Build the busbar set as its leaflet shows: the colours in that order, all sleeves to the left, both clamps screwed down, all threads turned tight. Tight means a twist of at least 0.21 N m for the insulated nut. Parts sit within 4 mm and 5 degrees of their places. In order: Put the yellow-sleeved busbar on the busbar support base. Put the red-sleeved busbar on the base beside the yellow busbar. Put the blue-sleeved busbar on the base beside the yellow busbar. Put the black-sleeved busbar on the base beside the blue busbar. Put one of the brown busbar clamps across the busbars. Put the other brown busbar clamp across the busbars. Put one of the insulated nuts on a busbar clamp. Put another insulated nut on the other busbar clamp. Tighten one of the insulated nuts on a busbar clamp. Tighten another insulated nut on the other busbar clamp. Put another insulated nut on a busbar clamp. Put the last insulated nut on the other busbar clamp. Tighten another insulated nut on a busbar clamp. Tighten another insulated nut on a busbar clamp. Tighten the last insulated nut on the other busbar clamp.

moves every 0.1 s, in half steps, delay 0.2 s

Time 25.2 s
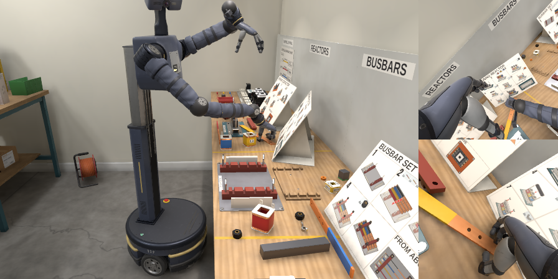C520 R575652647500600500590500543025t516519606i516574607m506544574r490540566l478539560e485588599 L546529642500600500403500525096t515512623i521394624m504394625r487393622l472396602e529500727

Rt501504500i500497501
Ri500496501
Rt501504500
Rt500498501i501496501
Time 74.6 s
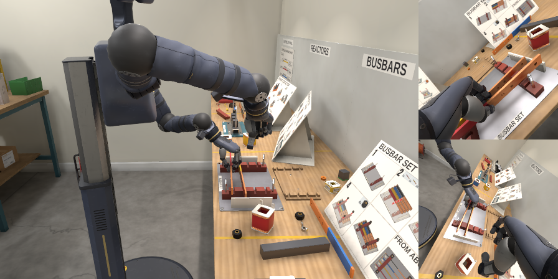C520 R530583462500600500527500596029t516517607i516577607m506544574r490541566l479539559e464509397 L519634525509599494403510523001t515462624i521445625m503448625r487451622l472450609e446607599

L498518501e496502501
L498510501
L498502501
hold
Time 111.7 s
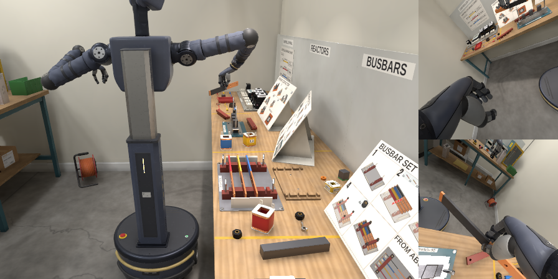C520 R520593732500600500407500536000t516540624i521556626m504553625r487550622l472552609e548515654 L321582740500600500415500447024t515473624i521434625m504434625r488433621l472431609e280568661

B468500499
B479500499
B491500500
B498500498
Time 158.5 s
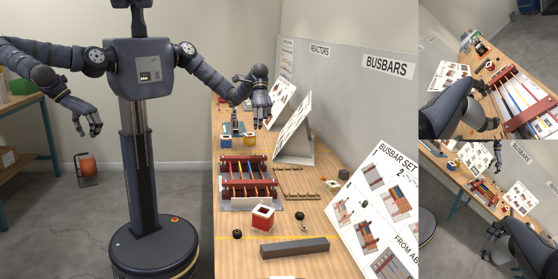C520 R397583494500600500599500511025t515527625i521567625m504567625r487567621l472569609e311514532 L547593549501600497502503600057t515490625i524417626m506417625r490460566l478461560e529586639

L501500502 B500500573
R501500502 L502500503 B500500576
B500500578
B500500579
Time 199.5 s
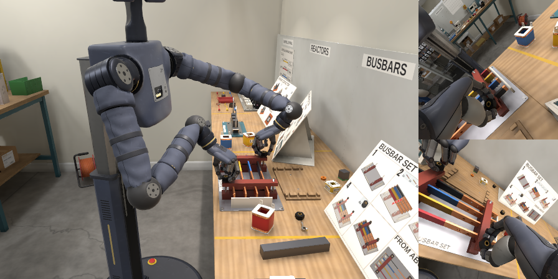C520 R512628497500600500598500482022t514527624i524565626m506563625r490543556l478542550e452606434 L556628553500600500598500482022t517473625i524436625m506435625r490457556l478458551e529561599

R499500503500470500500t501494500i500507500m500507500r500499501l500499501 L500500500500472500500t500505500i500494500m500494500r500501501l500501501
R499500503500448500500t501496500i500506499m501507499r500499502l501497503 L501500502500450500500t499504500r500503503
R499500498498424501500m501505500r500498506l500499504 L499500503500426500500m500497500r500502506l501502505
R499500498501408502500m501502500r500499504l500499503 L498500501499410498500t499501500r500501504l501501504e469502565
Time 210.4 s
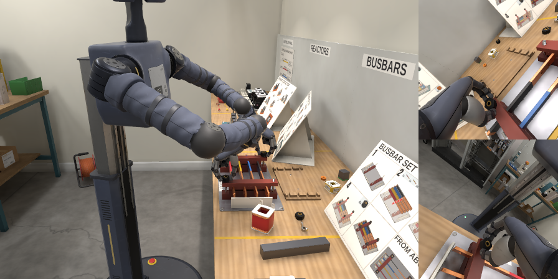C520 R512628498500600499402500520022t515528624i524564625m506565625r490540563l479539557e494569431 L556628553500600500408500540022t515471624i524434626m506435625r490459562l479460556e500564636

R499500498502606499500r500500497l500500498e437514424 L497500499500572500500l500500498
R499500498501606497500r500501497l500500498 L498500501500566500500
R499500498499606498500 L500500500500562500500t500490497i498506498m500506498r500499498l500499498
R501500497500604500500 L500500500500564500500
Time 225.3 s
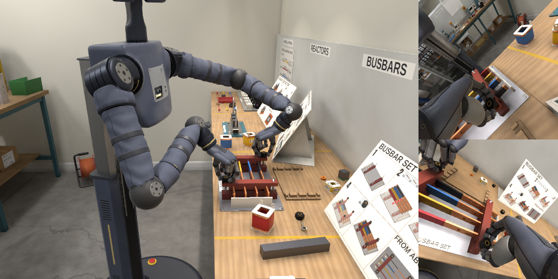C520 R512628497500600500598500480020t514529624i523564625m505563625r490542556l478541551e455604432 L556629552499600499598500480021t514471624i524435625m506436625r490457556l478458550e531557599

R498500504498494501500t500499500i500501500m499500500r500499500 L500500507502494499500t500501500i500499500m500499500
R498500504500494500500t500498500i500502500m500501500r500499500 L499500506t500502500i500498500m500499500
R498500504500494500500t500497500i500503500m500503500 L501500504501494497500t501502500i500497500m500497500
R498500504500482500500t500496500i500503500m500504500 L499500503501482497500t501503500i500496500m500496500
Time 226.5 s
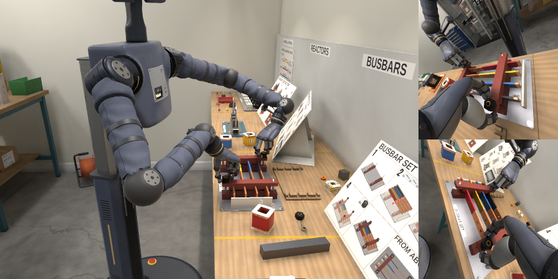C520 R511629498499600499565501576036t515522624i524572625m506573625r490541563l478540557e461583408 L556629553500600501565499576036t515479624i523428625m507428625r490459563l479461558e520558620

R503498498503410501500r500500502 L500500500498398501500r500500502
R502500499501410502500 L499500498497408499500r500500502e459476550
R501500497501410502500l501500501 L499500498499420498500
R500500500501406502500 L499498498499430498500r500501501
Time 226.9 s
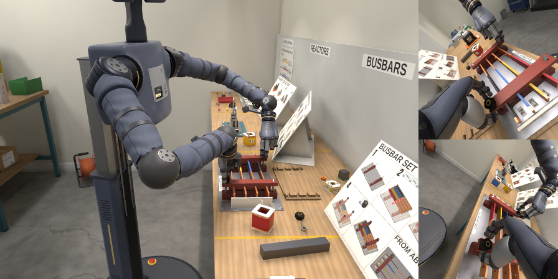C520 R511629498500600499510501600036t515522624i524572625m506573625r490541565l478540559e469574406 L556629553499600501503499600036t515479624i523428625m507428625r490459565l479461559e511556631

R500498500500402500500 L499498498500438500500
R500498500500400500500 L499500498500440500500
R500500500501400502500 L498502501500440500500
R500500500500398500500 L500500500500434500500
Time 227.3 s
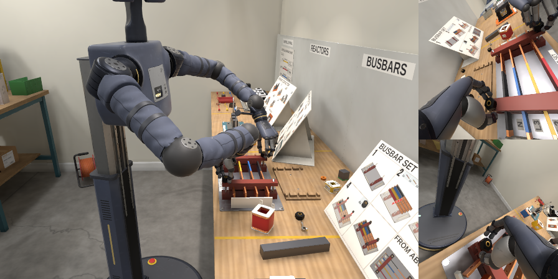C520 R511628498500600500441500581036t515522624i524572625m506573625r490541566l479540559e482571415 L556628553500600501453499588036t515479624i523428625m507428625r490460566l479461559e506552637

R500500500500398500500 L500498500500424500500e488540496
R500500500498420501500 L502498499499414498500
R500500500497458499500 L502500499501404497500
R499500498499486498500 L502498496501420497500
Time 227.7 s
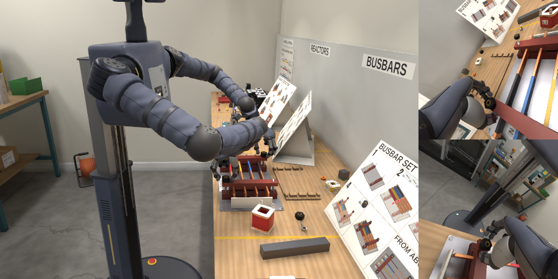C520 R511628498499600500402499519036t515522624i524572625m506573625r490541566l479540559e494569431 L555629553499600500415499552036t515479624i523428625m507428625r490460566l479461559e503557637

R501502497 L501498497500456500500
R501500497500500500500 L500500500501484502500
hold
R499500503
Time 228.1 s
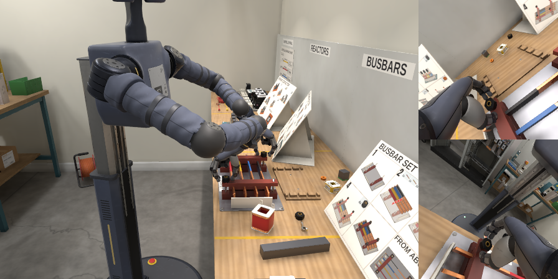C520 R512628497500600500400500508036t515522624i524572625m506573625r490541566l479540559e497568435 L556628553500600499400500508036t515479624i523428625m507428625r490460566l479461559e505566632

hold
hold
R500500500500488500500t500504500i500495500m500495500 L499500498500518500500t500495500i500505500m500505500
R499500503500476500500 L500500500500532500500
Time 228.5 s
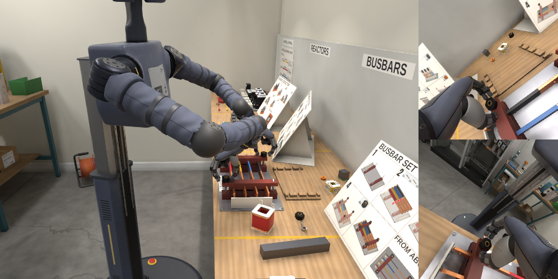C520 R511628498500600500400500508036t515522624i524572625m506573625r490541566l479540559e497568435 L556628553500600500400500507036t515479624i523428625m507428625r490460566l479461559e505567631

R501498504500482500500i500495500m500495500 L501500504500522500500t500495500i500505500m500505500
Rt500503500i500494500m500495500 L499500503500508500500t500495500i500505500m500505500
Rt500503500i500495500m500495500 Lt500496500i500505500m500505500
Rt500503500i500499500m500495500 Lt499500500i500501500m499500500
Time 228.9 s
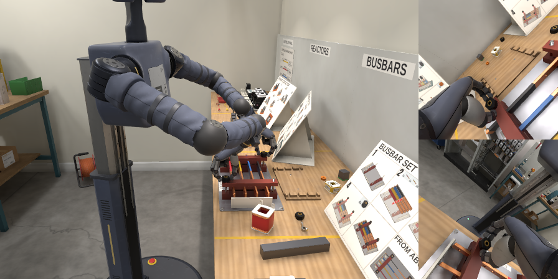C520 R512628498499600500400499496026t515526624i524566626m506566625r490541566l479540559e498567437 L556628554500600500403500523025t515473625i524433626m507434625r490460566l479461559e504564634

Rt501500500i500497499m500499500 Lt500493498i500503499m500502499r500500499
R499500498500504500500t501507498i499494498m500497498r500500499l500500499 L497500499500504500500t501486496i499506498m500505497r500500497l501500498
R501500497500522500500t502514497i499491498m500494497r500500497l500500497 L499500498500522500500t502483495i499509497m500508497
R501500497500546500500t502517495i499490497m500493496e484504470 L499500498500544500500r500500497l501500497
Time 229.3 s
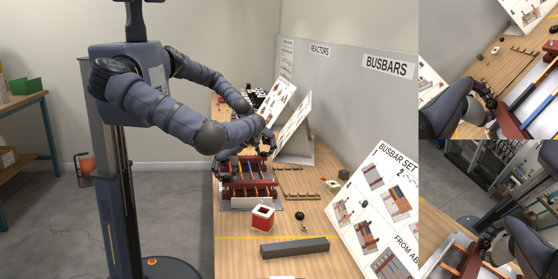C520 R511628498499600500400499497023t515526624i524565626m506564625r490541565l479540559e498567437 L556629554500600500403500524022t515471624i524433626m506435625r490460565l479461559e504564634

R499500498499574498500m500493497r500500497l501500498 L499500498500566500500t502484495i499510497m500508497r500500497
R499500498499596498500t504516496i498490497m500493498r500500497l501501498 L496500498498578501500r500500497l501500497e502452518
R499500498500606500500t505516496l501501498 L496500498498574501500r500500497
R498500497502608499500r500500497l500500498e436512423 L497500499500566500500r500500497l500500498
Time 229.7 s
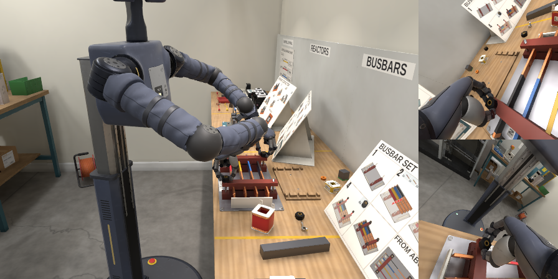C520 R512628498500600499408500538020t513528624i525563625m506562624r490541562l479540556e494568431 L556629554500600500419500558020t515470624i524434625m506436625r490460562l479461556e502559637

R496500498502608499500l500500498 L496500498500562500500
R496500498500606500500i498490497r500501497l500500498 L496500501500560500500i498511497r500499498l500499498
R494500499500602500500 L496500501500562500500
R494500499502598499500t506516495l500501498e434520460 L496500501500566500500
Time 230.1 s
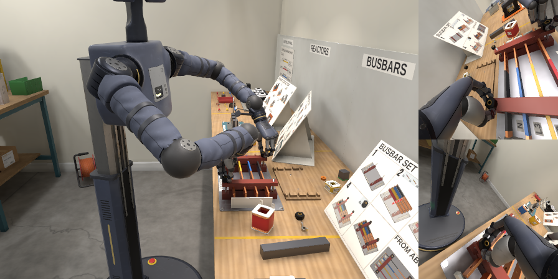C520 R512628498499600499473501596019t513528624i524563625m506562625r490541559l479540553e477572412 L556629553500600500461500592020t514470624i524434625m506436625r491460558l479461553e506552637

R493500500502594499500r499501498e432540478 L494500502501576502500t503485496r499499499l500499499
R493500500500592500500 L494498502501586502500
R492500503500594500500 L494500502500592500500
R492500503499598498500 L492500503500596500500t504485496r500498499l500499499
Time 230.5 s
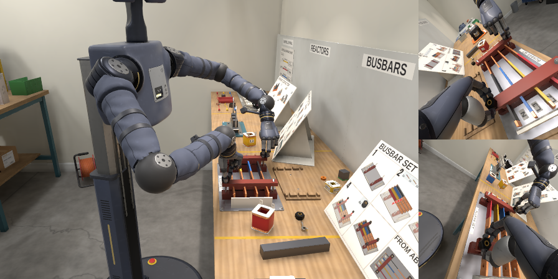C520 R512628498499600500544501590019t513529624i524564625m506562625r490542556l478541551e464579406 L557629553500600500516500599020t514470624i524434625m506436625r490459557l479459552e512555630

R493500504499602498500t507516496r500501500 L493498504503598501500e550510430
R493500504500606500500 L493500504503598501500e551502425
R494500506500608500500 L494500506503598501500e544500427
R496500508499606498500 L496500508503598501500e542492426
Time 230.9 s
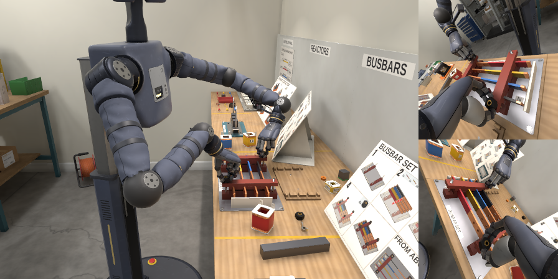C520 R512629497499600500594501535019t514528624i524564625m506562625r490543556l478541551e456594416 L556629552501600499578500563020t514470624i524434625m506436625r490457556l478458551e523558616

R496500508499576498500 L497500509503598501500t506484495e535484433
R496500508500534500500 L497500509503598501500
L500498510503570501500
R496500508498500501500t507517495i498489497 L500498510503530501500
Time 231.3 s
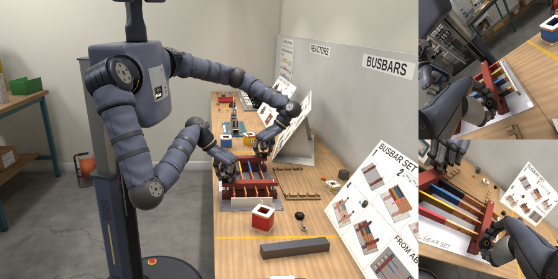C520 R512629497500600500598500481019t514528624i524564625m506562625r490543556l478541551e455604431 L556629552500600498600500503020t514471624i524435625m506436625r490457556l478458551e529556604

hold
hold
R498500508500496500500t504511498i498492498m500496499 L500498510503496498500t504489497i499506498m500504498
R498500508500494500500t501502500i500498500m500499500 L500498510503494498500t501497500i500501500m500501500
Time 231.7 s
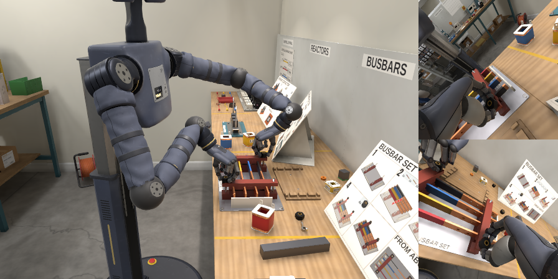C520 R512629497500600499598500480019t514529624i524564626m506562625r490543556l478541551e455604432 L556629552499600499598500480020t514471624i524435625m506437625r490457556l478458551e531556599

R497500507500494500500t500499500i500501500m500501500 L501498509502494499500t500501500i500499500m500499500
R497500507501492502500t500498500i500502500m500503500 L501500509501492502500t501502500i500497500m500497500
R497500507501476502500t500497500i500503500m500504500 L501500509503478501500t501503500i500496500m500496500
R499500506500456500500t500495500i500506500m500506500r500500501l500500501 L502500506502456499500t501505500i500494500m500494500r500500501l500500501
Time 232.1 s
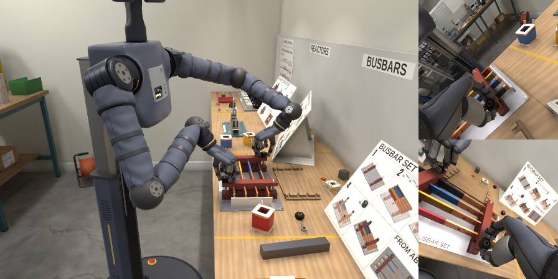C520 R512628497500600500599500484023t514527624i524566626m506564625r490543556l478541551e455604431 L555629553499600499599500485025t513474624i524434625m506435625r490457556l478458551e531556600

R498502504500430500500t501495500i500506500m500508500r500499502l500500503 L499500503501430497500t501505500i500496500m500494500r500500503l500502504e483502546
R498500501501410502500t501497500i500504499m501507499r500498506l500499503 L498500501500408500500t501503500m500495500r500501503l500501503
R499498498501400502500m500503500r500499504l501498505 L500500500500400500500m500498500r500502506l501502505
R499500498503400501500m500499500l500499503 L500500500500398500500r500501504l500500503e456496578
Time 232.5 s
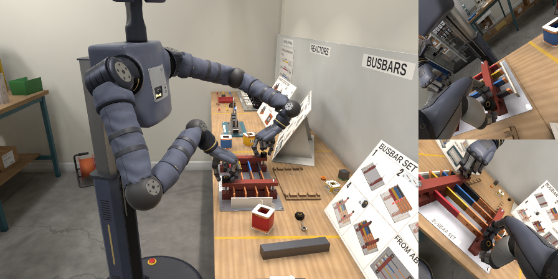C520 R511629498499600499594501534036t515522624i524572626m506573625r490542559l478541553e456595417 L556629553500600500594500534036t515479624i524428625m506428625r490458559l478460554e527557609

R502500499503402501500r500500502l500500503 L500500500500396500500m500501500r500500504l500500503
R502498499503402501500m500499500l500500502 L498500501499396498500r500500502l500500502
R502498499503406501500r500500502 L498500501499398498500r500500502
R502498499501410502500r500500502l501500501 L500498500499400498500e452474561
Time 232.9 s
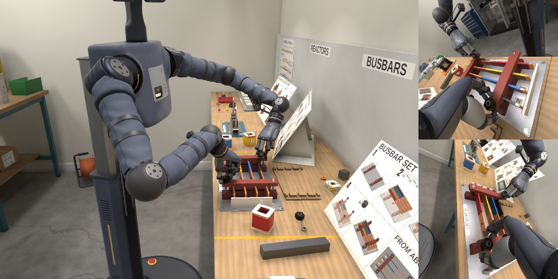C520 R511629498499600499545501589036t515521624i524573625m506572625r490541563l478540558e464579406 L556629553500600501542499591036t515479624i524428625m506428625r490459564l478460558e516556625

R502498499501412502500r500500502l501500501 L499498498497412499500r500501501l501500501
R502500499501412502500 L499498498497426499500r500501501
R500500500500408500500r500499501l500499501 L499500498500436500500
R500500500500404500500r500499501 L499500498500440500500r500500501
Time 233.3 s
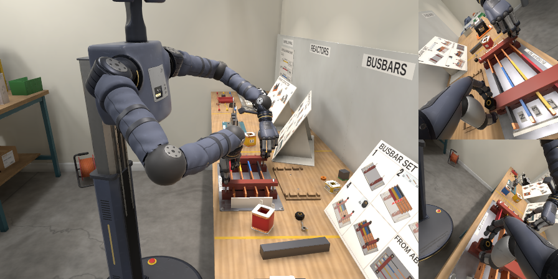C520 R511629498499600499488501599036t515521624i524573625m506572625r490541565l479540559e473573408 L556629553500600500483500599036t515479624i524428625m506428625r490459565l479461559e509552634

R500500500501402502500 L497500499500442500500
R500500500501402502500 L498500501500444500500
R500500500500402500500 L500500500500436500500
R500500500500402500500 L502500499500424500500e489542495
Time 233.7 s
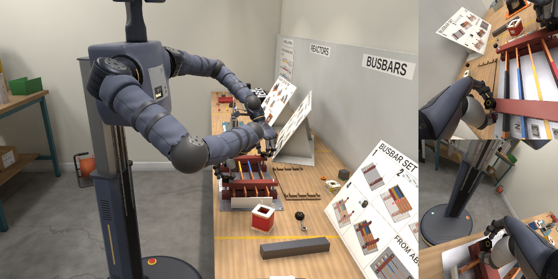C520 R511629498499600500425499566036t515521624i524573625m506572625r490540566l478539560e486571420 L555629553500600500442500581036t515479624i524428625m506428625r490460566l479460559e506551637

R500498500500424500500 L502500499501414497500
R500500500499462498500 L502500499501404497500
R499502498499488498500 L502498499499422498500
L501498497500460500500
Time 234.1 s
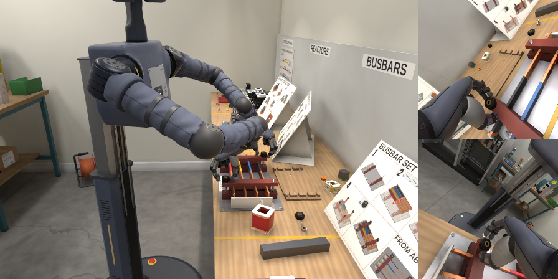C520 R511628498500600500400500509036t515521624i524573625m506572625r490540566l478539560e496568434 L556629553500600500403500526036t515479624i524428625m506428625r490460566l479460559e505562634

L501500497503486501500
R501500502
L499500503
hold
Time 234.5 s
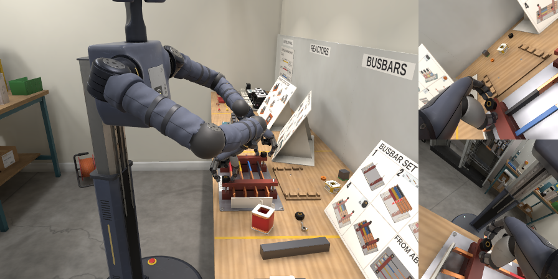C520 R511629497500600500400500508036t515521624i524573625m506572625r490540566l478539560e496568435 L556629553500600500400500507036t515479624i524428625m506428625r490460566l479460559e506565631

Rt500501500 Lt500499500
R500498500500486500500t500505500i499495500m500495500 L500500500500516500500t500494500i500505500m500505500
R500498500500468500500 L500500500500540500500
R499500503498468501500t500504500i500495500m500495500 L501500502500540500500t500495500i500505500m500505500
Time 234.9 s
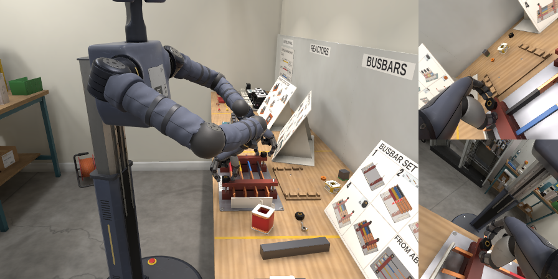C520 R512629498500600500400500504033t515523624i524572625m506571625r490540566l478539560e497568436 L556629553500600500401500512033t515477625i524429625m506429625r490460566l479460559e506564632

Rt500504500i500496500m500495500 Lt500495500i500505500m500505500
Rt500499500i500496500m500495500 L500500500498504501500i500502500m500505500
R501500497t500499500i500495500m500495500 L499500498t500499500m500501500
Rt500505499i500499499m500499499 Lt500493498i499504499m500502499r500500499
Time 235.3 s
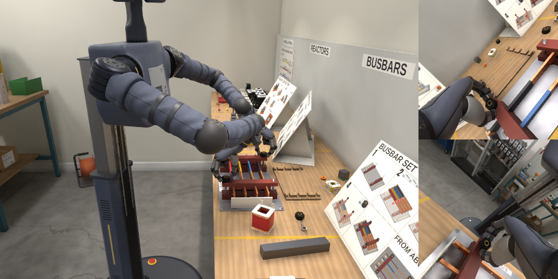C520 R512629498499600499401499489024t515526625i524566625m506565625r490540566l478539560e498567439 L556629553500600500405500530024t515473625i524434626m506435626r490460566l479460559e504561635

Rt501512498i499496499m500496498r500500498l501501498 Lt501486496i499507498m500505498r500500497l500500497
R502500499500514500500t502518496i499493498m500493497r500500497 L500500500500514500500t502482494i498510497m500508496
R502500499500534500500t501517495i499492498m500492497r500500497l501500497e489502476 L499500498500536500500t501484495r500500497
R499500498502560499500t501517495i499490497m500491496r500500497l501500497 L499500498500554500500t501483495i499510497m500508497r500500497l501500498
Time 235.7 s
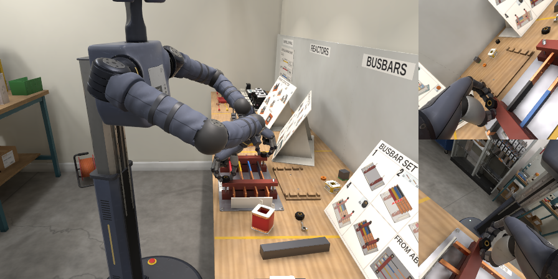C520 R512629498499600499400499494022t515528624i524565625m506564625r490540564l479540558e498568438 L556629553500600500406500534021t515471624i524434625m506435625r490460564l479460557e504561635

R499500498501580497500t503516495m500491497r500500497 L497500499500566500500l501499498e502460513
R498500497500592500500r500500497l500500498 L497500499500570500500r500500497l500499498
R498500497500598500500t505516496r500500497l500500498e447514429 L497500499500566500500
R496500498500600500500 L497500499500560500500t503484495r500500497l500500498
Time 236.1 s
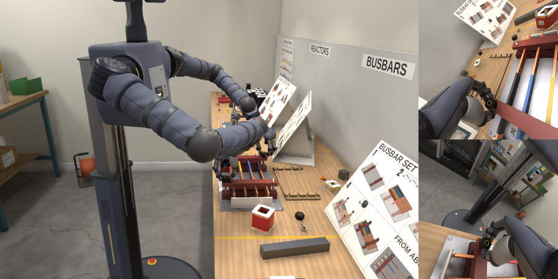C520 R512629498500600499408500539019t513529624i524564625m506563625r490540561l479540555e494569431 L556629553500600500427500568021t514470624i525434625m506435625r491460561l479460555e504555638

R496500498500602500500t506516495r500501498l500501498 L497500499500558500500
R496500498500602500500 L496500501500558500500r499499498l500499498
R496500498500596500500 L496500501500564500500
R494500499502590499500t506517495r500501498l500501499 L496500501500570500500
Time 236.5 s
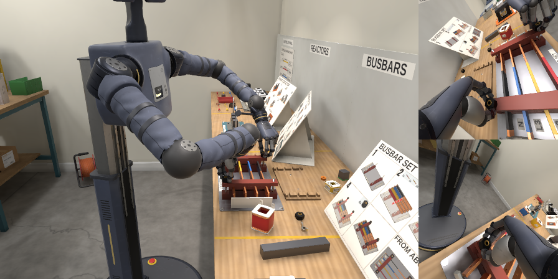C520 R512629498499600499469501595019t513529624i524564625m506562625r490541558l479540553e478573413 L556629553500600500469500595021t514470624i525434625m506435625r490460558l479459552e507550636

R493500500502590499500e436530473 L496500501500580500500i498511497r500499499l500500499
R494500502500592500500 L496500501501594502500e545518448
R494500502500596500500t507517495m499493497r499502499l500501499e442554508 L494500502501604502500
R492500503499600498500 L495500503500604500500t505484496m499509497r500498499
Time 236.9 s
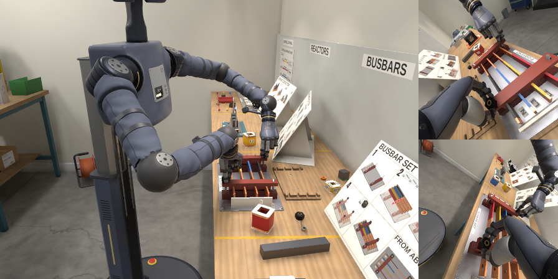C520 R512629497499600499537501593019t513529624i524564625m506562625r490541556l478541552e465578406 L556629553500600500529500596020t514470624i525434625m506435625r490458556l478459551e515554628

R493500504499604498500 L495500503500602500500
R494500506499606498500 L495500503502604499500e547502420
R496500505500608500500 L496500505502606499500e544488422
R497500507500610500500 L499500506502606499500t505482495i498509498m501506498
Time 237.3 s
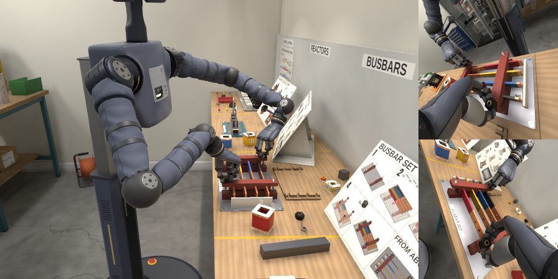C520 R512629497499600499587501550019t514529624i524564625m505561624r490543556l478542551e457589412 L556629552500600499583501556020t514471624i524435625m505436625r490457556l478459551e523557616

R497498507499586498500i498490497m501495498 L500500507503582501500e525488444
R498498508499542498500 L500500507503538501500
hold
R498498508 L500500510502502499500
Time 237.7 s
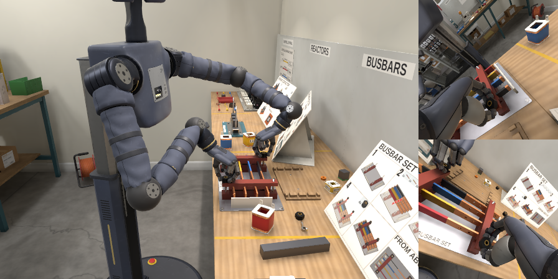C520 R512629497499600500599501483019t514529624i524564625m506562624r490543556l478542551e453605432 L556629552499600499600500492021t515471625i524435626m506437625r490457556l478459551e531554600

L500500507
R498498508500500500500
Rt503509498i499495499m500497499 Lt502491498i499505499m500503499
R500496507t501500500i500499500m500499500 L500498507t499500500i500501500m500501500
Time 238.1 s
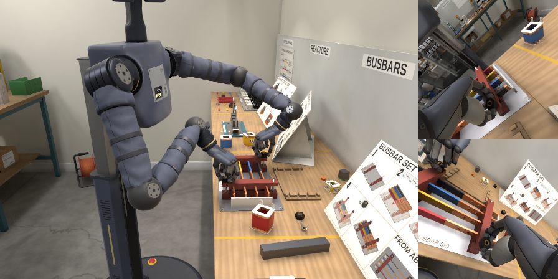C520 R512629497499600500598501482019t514529624i524564625m506562625r490543556l478542551e453605432 L556629552499600499600500491021t515471625i524435626m506437625r490457556l478459551e531554600

Rt500498500i500501500m500501500 Lt500502500i500499500m500499500
Rt500498500i500503500m500503500 L500498507t500502500i500497500m500497500
R499494506t501497500i500504500m500504500 L502494506t501503500i500496500m500496500
R499488506t501493500i500508500m500509500r500499502l500499501 L502490503t501507500i500492500m500492500r500501502l500501501
R499474503t501485500i500515500m500519499r501497503l501498505 L501476502t501514499i500486499m500485499r500504504l501503503
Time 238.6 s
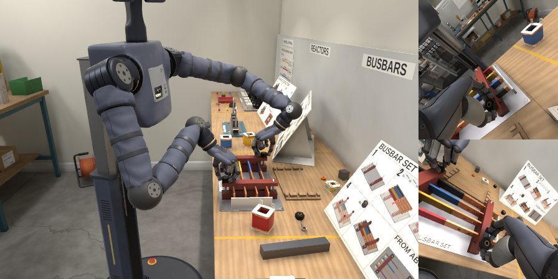C520 R512628497499600500598501482025t513526624i524567625m506565625r490543556l478542551e453605433 L555628553499600500600500491027t514475625i524433626m506434626r490457556l478459551e531554600

R502456499m500519499r500499505l500499503 L500454500500496500500i500487500m500486500r500501505l501502505
R524450486500494500500i499508500m500510500r500499503l501498505 L504448502497480499500i500492500r500501503
R562458467500486500500m500501501r500501505l501499504e541468472 L511458512492454503500m500497500r500499504l500500502
R592474450498482501500r500499505l501499504e539458454 L516474520489436505500l500500502
